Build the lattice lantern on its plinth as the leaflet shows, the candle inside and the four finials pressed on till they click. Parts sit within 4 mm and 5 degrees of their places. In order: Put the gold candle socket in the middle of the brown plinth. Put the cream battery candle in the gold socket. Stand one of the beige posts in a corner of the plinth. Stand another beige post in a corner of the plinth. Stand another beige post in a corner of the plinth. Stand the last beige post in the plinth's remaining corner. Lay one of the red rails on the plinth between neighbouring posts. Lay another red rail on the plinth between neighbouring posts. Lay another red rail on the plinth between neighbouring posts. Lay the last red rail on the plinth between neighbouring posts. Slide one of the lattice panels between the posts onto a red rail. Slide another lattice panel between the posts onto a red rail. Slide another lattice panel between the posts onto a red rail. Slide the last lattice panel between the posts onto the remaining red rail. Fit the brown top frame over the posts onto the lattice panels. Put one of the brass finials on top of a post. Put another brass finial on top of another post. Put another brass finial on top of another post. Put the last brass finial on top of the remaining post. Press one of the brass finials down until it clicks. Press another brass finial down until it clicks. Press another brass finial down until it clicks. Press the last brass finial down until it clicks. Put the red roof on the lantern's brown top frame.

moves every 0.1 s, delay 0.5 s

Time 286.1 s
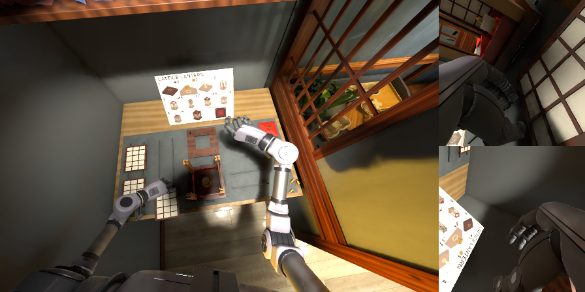C569 R519628328476522595403489478050t515514624i523579625m505579625r489540566l473538560e551647218 L428707272495591541405508469028t515475624i522431625m505431625r489460566l473462560e392625181

L504501469481486470500
L503501467483486470500
L503500464485485470500
L503500463488484470500
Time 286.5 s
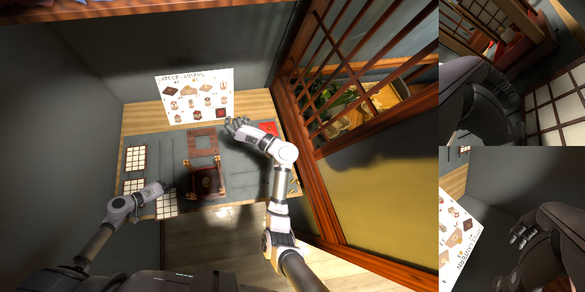C569 R519628328476522595403489478050t515514624i523579625m505579625r489540566l473538560e551647218 L431702265515596525414525456028t515475624i522431625m505431625r489460566l473462560e389622179

L503501461495482471500
L503503462504480476500
L504505466514479485500
L505507471522478496500
